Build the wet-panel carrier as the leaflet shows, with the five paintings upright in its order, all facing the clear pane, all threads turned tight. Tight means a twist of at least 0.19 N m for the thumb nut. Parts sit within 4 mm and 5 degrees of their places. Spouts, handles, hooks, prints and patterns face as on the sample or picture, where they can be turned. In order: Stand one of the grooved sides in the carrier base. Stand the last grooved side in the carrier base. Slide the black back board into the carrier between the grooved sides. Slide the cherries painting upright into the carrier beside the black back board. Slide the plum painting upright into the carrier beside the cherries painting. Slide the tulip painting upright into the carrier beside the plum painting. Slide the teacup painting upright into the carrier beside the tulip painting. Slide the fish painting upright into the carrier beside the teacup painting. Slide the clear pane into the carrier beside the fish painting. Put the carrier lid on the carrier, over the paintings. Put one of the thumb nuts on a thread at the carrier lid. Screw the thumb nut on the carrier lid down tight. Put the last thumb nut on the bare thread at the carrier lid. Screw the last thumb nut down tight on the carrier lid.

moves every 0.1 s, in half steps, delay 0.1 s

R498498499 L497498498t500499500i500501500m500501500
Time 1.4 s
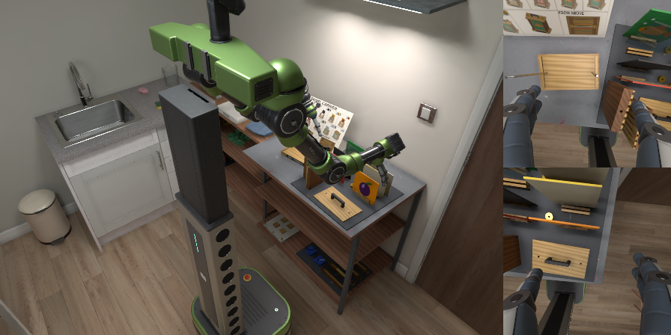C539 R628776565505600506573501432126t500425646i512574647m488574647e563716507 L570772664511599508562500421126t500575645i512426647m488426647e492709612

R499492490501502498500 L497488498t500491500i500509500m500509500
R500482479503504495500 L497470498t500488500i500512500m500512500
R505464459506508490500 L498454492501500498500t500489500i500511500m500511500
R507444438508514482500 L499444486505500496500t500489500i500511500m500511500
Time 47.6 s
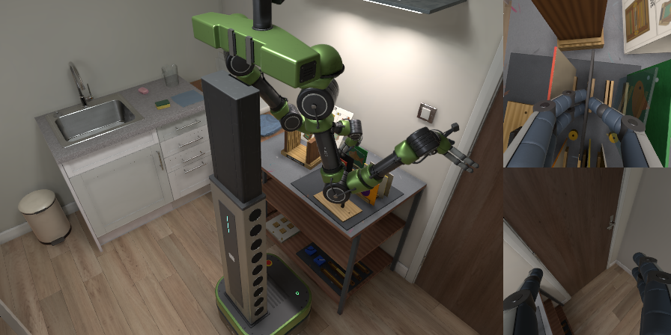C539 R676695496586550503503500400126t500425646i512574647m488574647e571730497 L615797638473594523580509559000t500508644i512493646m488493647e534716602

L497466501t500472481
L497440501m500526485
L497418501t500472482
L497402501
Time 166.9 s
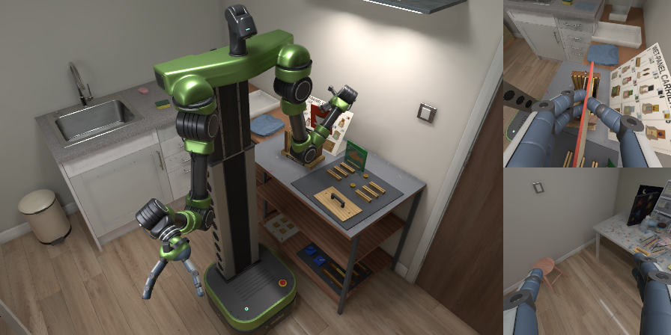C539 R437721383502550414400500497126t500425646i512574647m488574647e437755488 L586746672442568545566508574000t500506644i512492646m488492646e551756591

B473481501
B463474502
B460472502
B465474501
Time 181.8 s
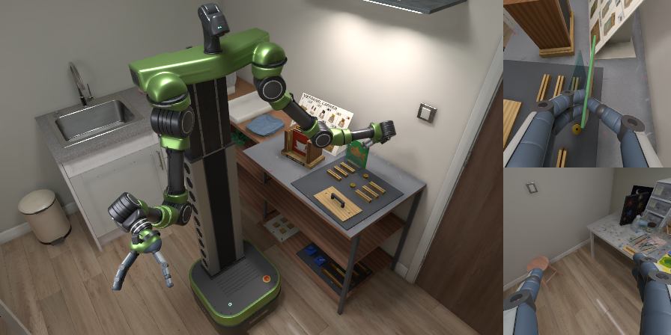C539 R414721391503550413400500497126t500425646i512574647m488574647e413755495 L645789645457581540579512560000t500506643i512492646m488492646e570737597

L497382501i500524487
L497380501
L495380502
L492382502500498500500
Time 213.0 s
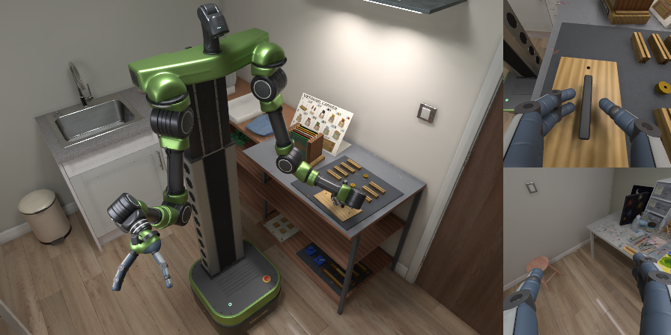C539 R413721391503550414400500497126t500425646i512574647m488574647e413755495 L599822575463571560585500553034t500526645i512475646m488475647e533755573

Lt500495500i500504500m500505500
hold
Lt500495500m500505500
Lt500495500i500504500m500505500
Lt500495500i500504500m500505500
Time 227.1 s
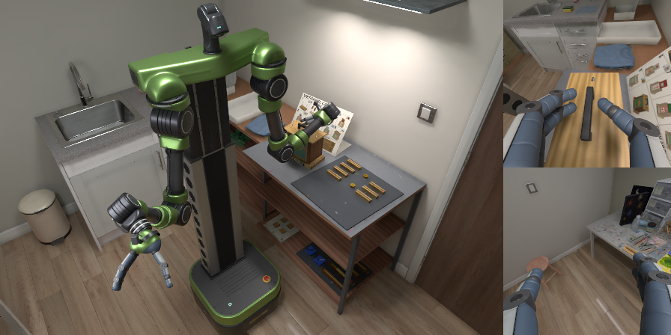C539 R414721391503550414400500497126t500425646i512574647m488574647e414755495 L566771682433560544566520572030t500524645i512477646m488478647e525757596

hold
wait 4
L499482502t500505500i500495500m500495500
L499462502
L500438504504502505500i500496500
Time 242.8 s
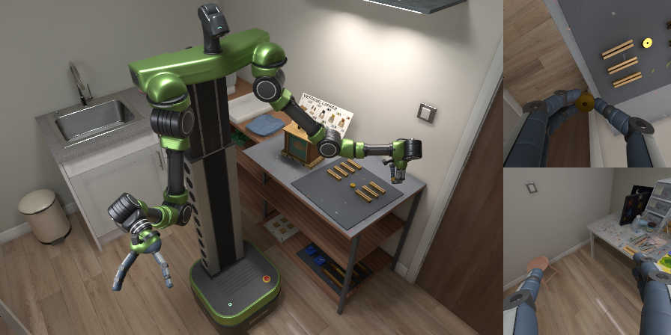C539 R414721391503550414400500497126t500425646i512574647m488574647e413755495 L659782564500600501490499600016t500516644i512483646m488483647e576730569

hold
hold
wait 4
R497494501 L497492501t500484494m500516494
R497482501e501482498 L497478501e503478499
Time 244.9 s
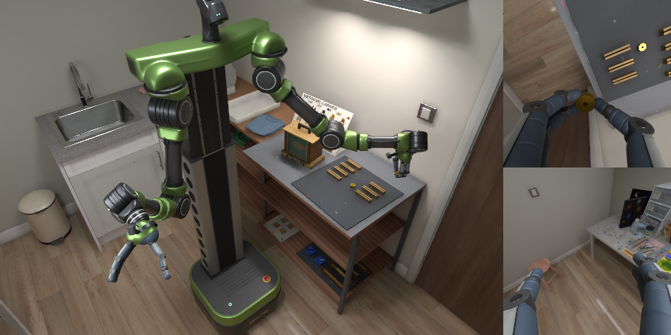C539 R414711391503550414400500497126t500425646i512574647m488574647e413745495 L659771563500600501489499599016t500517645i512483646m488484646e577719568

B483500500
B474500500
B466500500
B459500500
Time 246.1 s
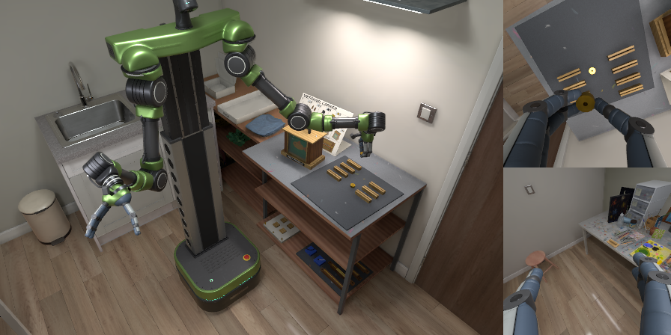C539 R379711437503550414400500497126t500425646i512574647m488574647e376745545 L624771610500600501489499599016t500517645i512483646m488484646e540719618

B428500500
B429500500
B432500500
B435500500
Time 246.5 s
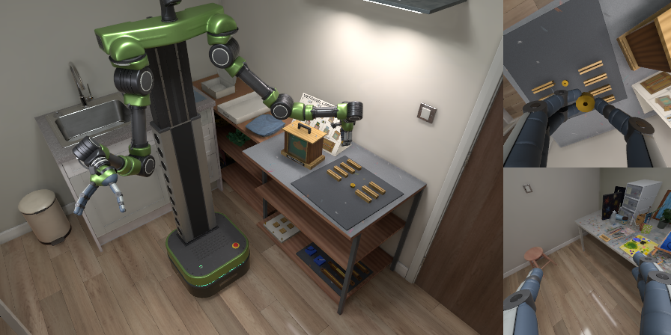C539 R360710462503550413400500497126t500425646i512574647m488574647e358745569 L605771634500600501489499599016t500517645i512483646m488484646e522718642

B440500500
B445499500
B451499500
B458500500
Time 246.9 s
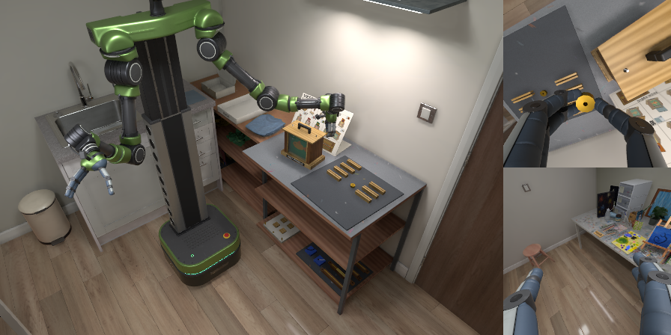C539 R345710482503550413400500497126t500425646i512574647m488574647e344745588 L590771654500600501489499599016t500517645i512483646m488484646e507718661

B466500500
B474500500
B481500500
B490500500
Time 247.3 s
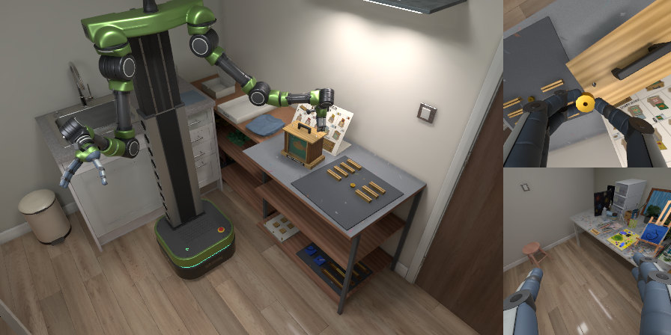C539 R337710492503550413400500497126t500425646i512574647m488574647e337745596 L582771664500600500489500599016t500517645i512483646m488484646e501718669

hold
hold
hold
hold
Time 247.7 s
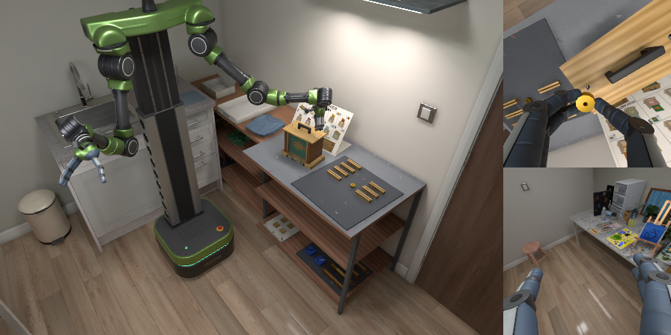C539 R336711493503550414400500497126t500425646i512574647m488574647e336745598 L581771666500600501489499599016t500517645i512483646m488484646e500718671

hold
hold
hold
hold
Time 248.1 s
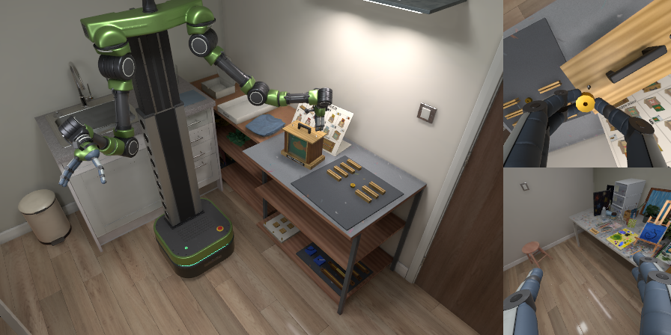C539 R336710494503550413400500497126t500425646i512574647m488574647e336745598 L581771666500600501489499599016t500517645i512483646m488484646e500719671

hold
L495506504
L492514510
L491520511
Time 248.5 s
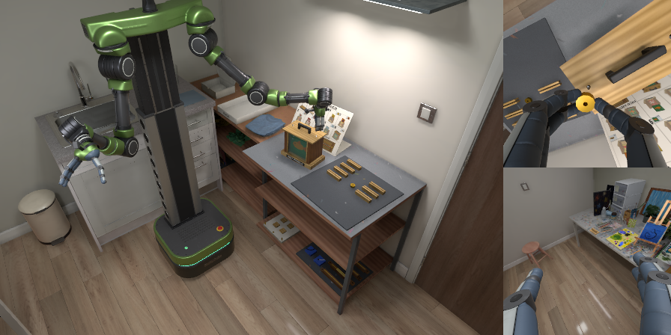C539 R336711493503550414400500497126t500425646i512574647m488574647e336745598 L581772666500600501489499599016t500517645i512483646m488484646e499719671

L493522508498500499500
L495516504t500484494i500515494m500516493
hold
R497500501
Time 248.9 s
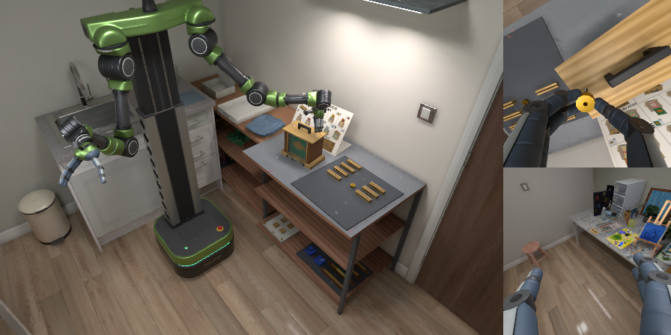C539 R336710494503550413400500497126t500425646i512574647m488574647e336745598 L580775667500600500489500599016t500517645i512484646m488484646e499720672

hold
hold
hold
hold
hold
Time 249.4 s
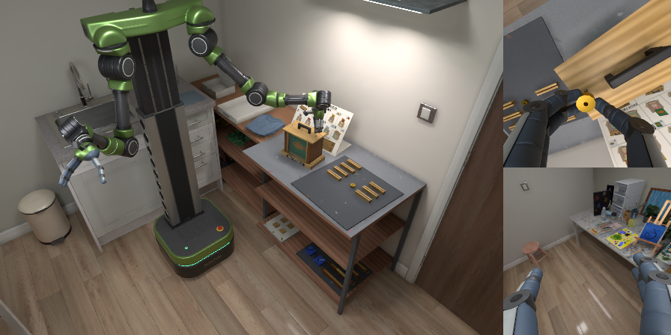C539 R336711494503550414400500497126t500425646i512574647m488574647e336745598 L580776667500600500489500599016t500517645i512484646m488484646e498720672

L500510500
L500522500
L500526500
L497522501500498500500
L497516501
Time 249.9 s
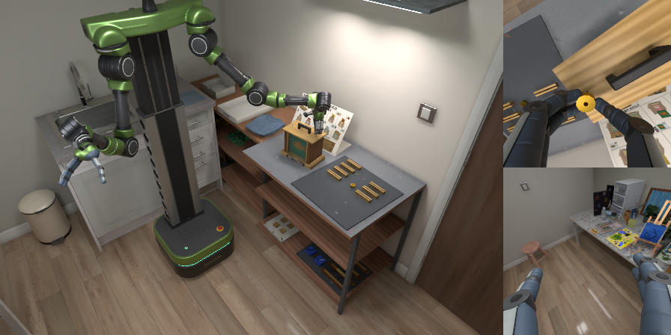C539 R336711494503550414400500497126t500425646i512574647m488574647e336745598 L581779667500600500489500599016t500517645i512484646m488484646e499720672

L497514501
L497512501
L497510501
hold
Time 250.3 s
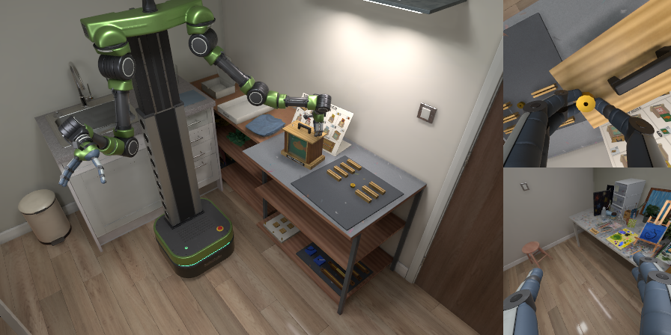C539 R336711494503550414400500497126t500425646i512574647m488574647e336745598 L580782667500600500488500599016t500517645i512484646m488484646e499719672

hold
hold
hold
hold
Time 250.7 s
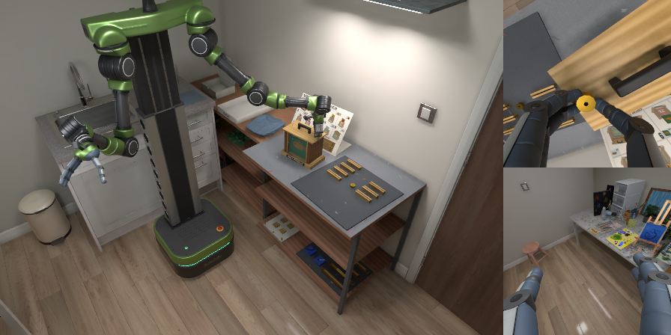C539 R336711494503550414400500497126t500425646i512574647m488574647e336745598 L580782667500600500488500599016t500517645i512484646m488484646e499719672

hold
L496496503
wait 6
L496498503500514500500
L496500503500532500500
L497500501500562500500
L497500501500590500500
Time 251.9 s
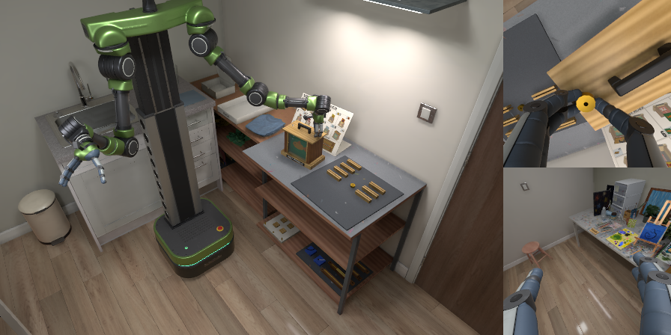C539 R336711494503550414400500497126t500425646i512574647m488574647e336745598 L581782667500600500498500600016t500517645i512484646m488484646e497722672

L496500500500610500500
L496500500500618500500
L495500502501620498500
L495500502501622498500
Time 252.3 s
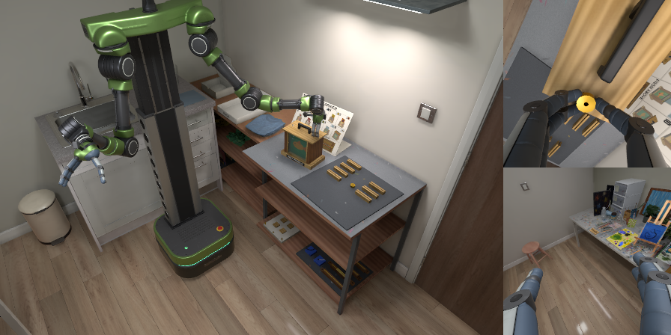C539 R336711494503550414400500497126t500425646i512574647m488574647e336745598 L581782667499600500546501589016t500518645i512484646m488485646e489728674

L495500502501622498500
L495500502501620498500
L496498503499606497500
L496498503499588497500
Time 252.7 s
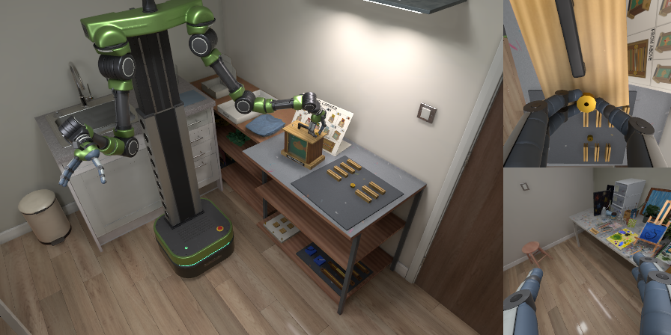C539 R336711494503550414400500497126t500425646i512574647m488574647e336745598 L581783667499600501594501534016t500518645i512485646m488485646e480736679

L496498503498558499500
hold
hold
hold
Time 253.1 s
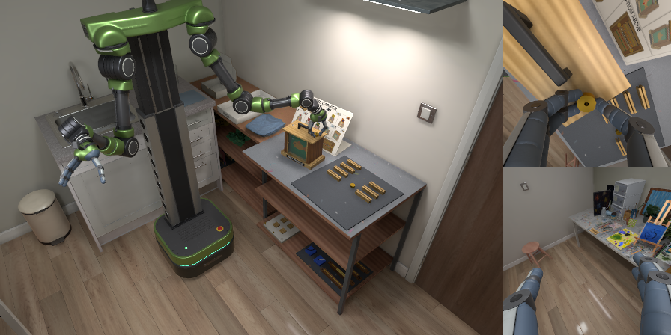C539 R336711494503550414400500497126t500425646i512574647m488574647e336745598 L581782667500600500600500503016t500518645i512485646m488485646e478737681

Lt500482493i500513495m500514495
hold
L496500503500498500500t500491497i500507498m500507498
L496500503500494500500t500501500i500501500m500501500
L495500504500470500500t500502500i500499500m500499500
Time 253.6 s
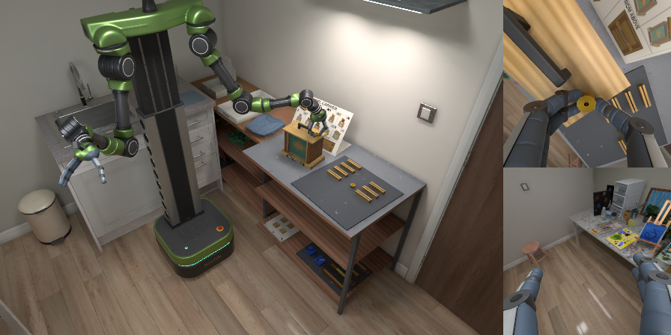C539 R336711494503550414400500497126t500425646i512574647m488574647e336745598 L581782667500600500600500503017t500518645i512484646m488484646e478737681

L495500504499428502500t500502500i500497500m500498500
L497500505499390502500t500503500i500496500m500496500
L500500504500366500500i500495500m500496500
L501498503503356499500t500502500i500497500
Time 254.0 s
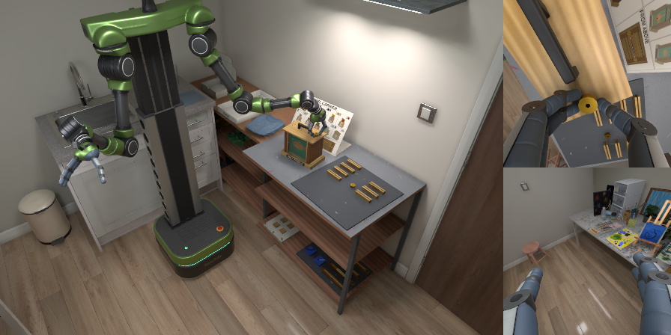C539 R336711494503550414400500497126t500425646i512574647m488574647e336745598 L580783667499600499591502541024t500523646i512482646m488482646e481735678

L502496501504354497500
L500494500504354497500i500498500m500498500
L499496502503354499500m500498500
L498496503503378499500m500498500
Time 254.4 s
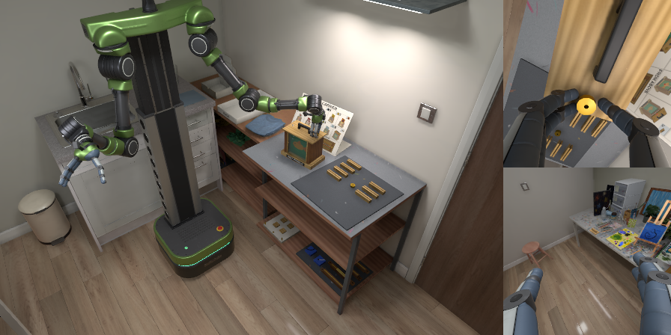C539 R336711494503550414400500497126t500425646i512574647m488574647e336745598 L580783667500600499533501594028t500524646i512479646m488479646e492726673

L498496503503420499500i500499500m500498500
Li500499501
hold
hold
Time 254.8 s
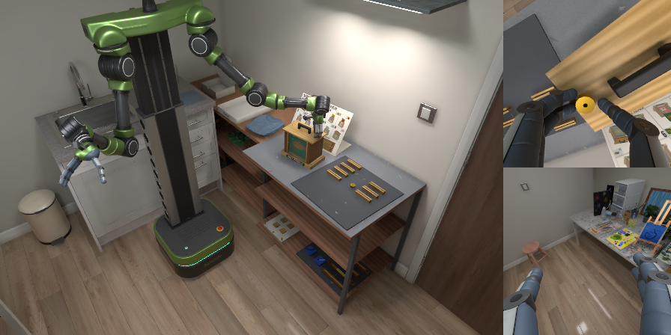C539 R336711494503550413400500497126t500425646i512574647m488574647e336745598 L580783667500600500489500599030t500524646i512477646m488477646e498720672

hold
hold
hold
hold
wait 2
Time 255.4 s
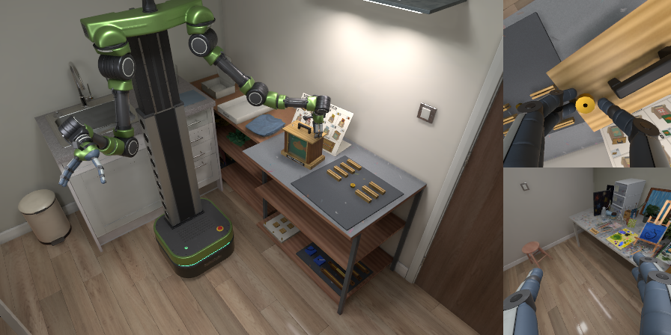C539 R336711494503550414400500497126t500425646i512574647m488574647e336745598 L580783667500600500489500599030t500524646i512477647m488477646e498720672

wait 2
L499500502499500502500t500494500i500506500m500505500
L502500501499502502500
L502500501499506502500t500494500i500506500
L502498501498516499500t500494500i500506500m500505500
L499498502498552499500t500499500i500501500m500505500
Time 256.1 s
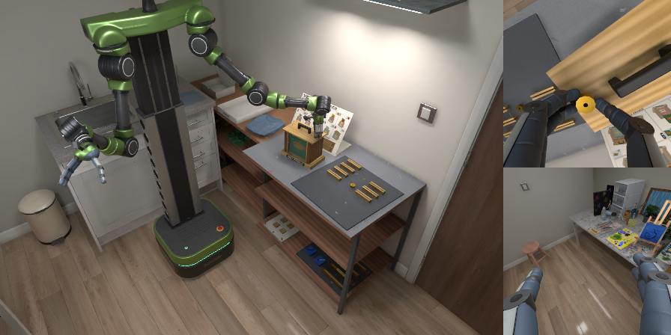C539 R336711494503550414400500497126t500425646i512574647m488574647e336745598 L580783667499600500492500600020t500518646i512482647m488481647e499720672

L499498502498592499500t500498499i500502499m500501500
L499500502498624499500t500491496i500508497m500504498
L499500502501638498500t500484493i500513495m500509496
L499498502499644497500
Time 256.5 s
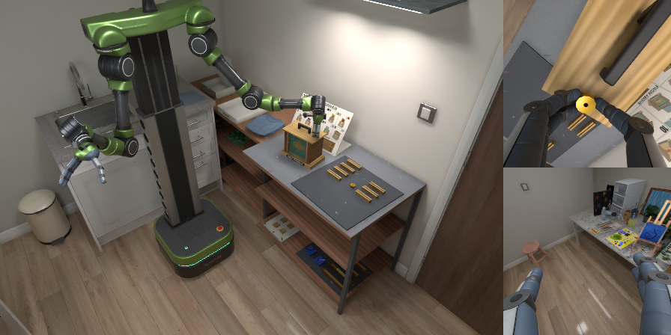C539 R336711494503550414400500497126t500425646i512574647m488574647e336745598 L581783667499600499548502588017t500517645i512483647m488483646e489729674

L497498501499644497500t500484493i500513495m500511496
L497496501499646497500t500482493i500514495m500512496
L497496501500638496500t500481492i500516494m500513495
L499496502500600496500
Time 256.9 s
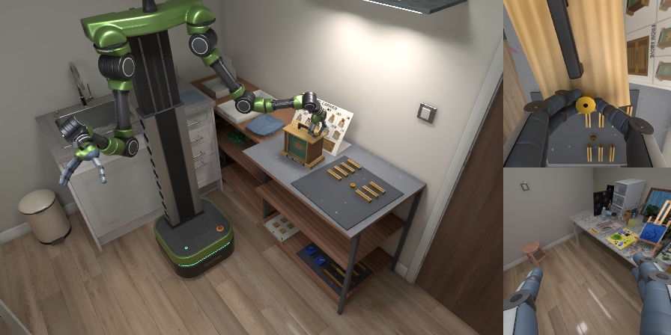C539 R336711494503550414400500497126t500425646i512574647m488574647e336745598 L581783667498600499593502536016t500517645i512484647m488483646e482734678

L499496502500556496500i500515494
hold
hold
Lt500484493i500513495m500511496
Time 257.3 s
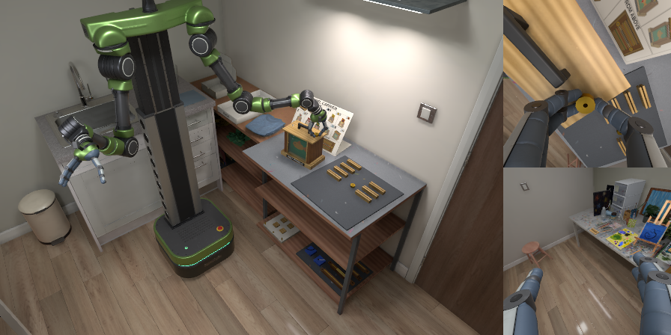C539 R336711494503550414400500497126t500425646i512574647m488574647e336745598 L581783667500600500600500503016t500516645i512484647m488483646e479737681

Lt500487495i500511496m500509497
L496496503500498500500t500493498i500506498m500505499
L496496503500494500500t500499500i500501500m500501500
L496496503500470500500t500501500i500499500m500499500
L496498503499428502500t500502500i500498500m500498500
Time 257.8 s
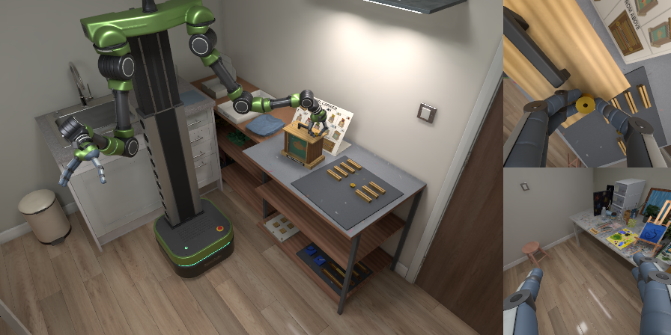C539 R336711494503550414400500497126t500425646i512574647m488574647e336745598 L581783667500600500600500504018t500518645i512483647m488482647e479737681

L496498503499390502500t500503499i500496499m500497499
L498498503500366500500t500504500i500494500m500495500
L499498502503356499500t500504500m500497500
L501498503503354499500t500504500m500498500
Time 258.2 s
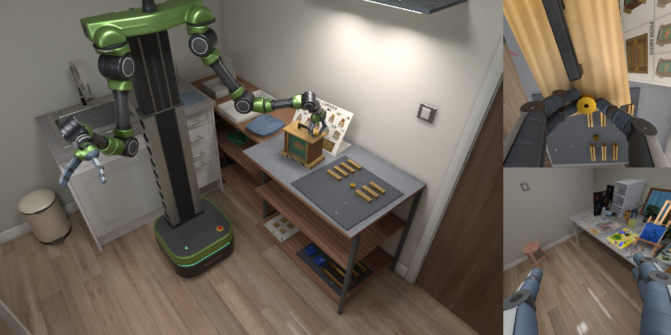C539 R336711494503550414400500497126t500425646i512574647m488574647e336745598 L580783667498600499581502558027t500522645i512479647m488478646e484733677

L499498502503354499500t500502500i500499500m500499500
L501496503503354499500
L498496503504378500500
L498496503504420500500
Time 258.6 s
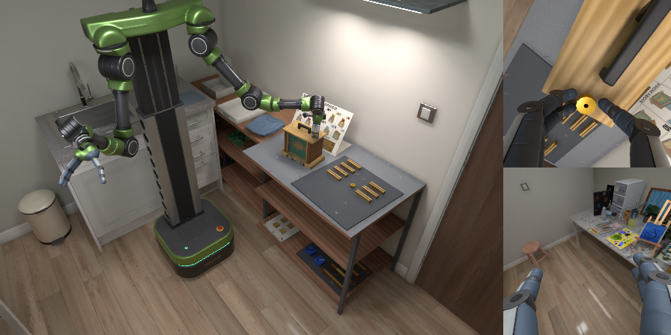C539 R336711494503550414400500497126t500425646i512574647m488574647e336745598 L580783667499600498523502597031t500525645i512477647m488477646e493725673

hold
hold
hold
hold
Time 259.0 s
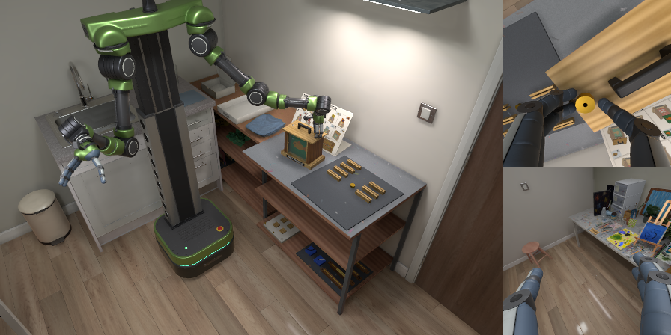C539 R336711494503550414400500497126t500425646i512574647m488574647e336745598 L580783667500600500489500599031t500525645i512477647m488477646e499719672

Lt500496500i500504500m500503500
L499498502498502499500t500495500i500505500m500504500
L499498502498506499500t500495500i500505500m500504500
L497498501500518500500t500495500i500505500m500504500
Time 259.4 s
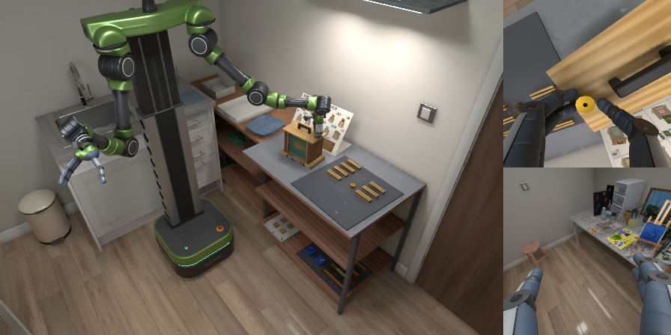C539 R336711494503550414400500497126t500425646i512574647m488574647e336745598 L581783667500600500489500599024t500521645i512480647m488480646e499720672

L497498501500554500500t500495500i500501500m500504500
L497498501500594500500t500495500m500504500
L497500501498624499500t500499499i500502499m500499500
L497500501498638499500t500492497i500508497m500505498
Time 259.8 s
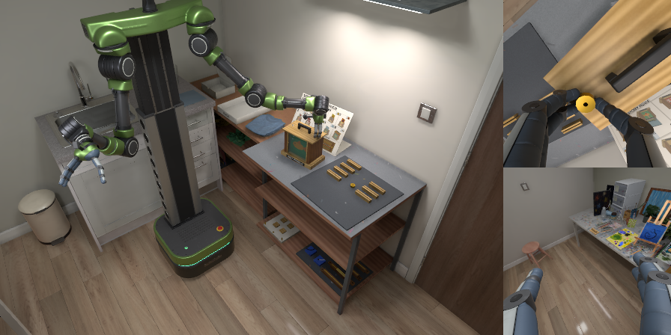C539 R336711494503550414400500497126t500425646i512574647m488574647e336745598 L581783667499600499521501598019t500518646i512481647m488483647e492726673

L497500501500644500500t500485493i500514495m500511496
L497498501501646498500t500481491i500516494m500514494
L497498501499646497500i500514495m500513495
L497496501498638495500
